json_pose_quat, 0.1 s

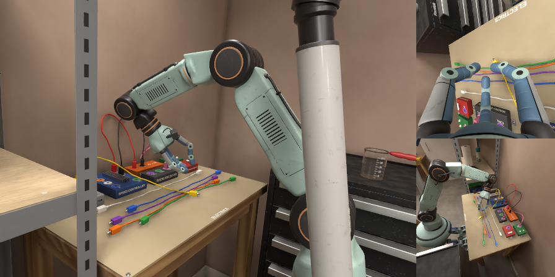R 392 -84 103, -51 -47 -72, 53 49 -69, 23, tips 0 -20 147, 17 9 147, -17 10 147. Base. Camera -112 595 356, 53 -83 -19, -83 -55 8
{"arm": {"position": [0.392, -0.084, 0.103], "rotation": [0.151, -0.372, -0.850, 0.341], "gripper": 0.023, "thumb": [0.000, -0.020, 0.147], "index": [0.017, 0.009, 0.147], "middle": [-0.017, 0.010, 0.147]}, "base": [0.000, 0.000, 0.000]}

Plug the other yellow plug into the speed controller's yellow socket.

{"arm": {"position": [0.386, -0.091, 0.092], "rotation": [0.152, -0.364, -0.850, 0.349], "index": [0.017, 0.010, 0.147]}}
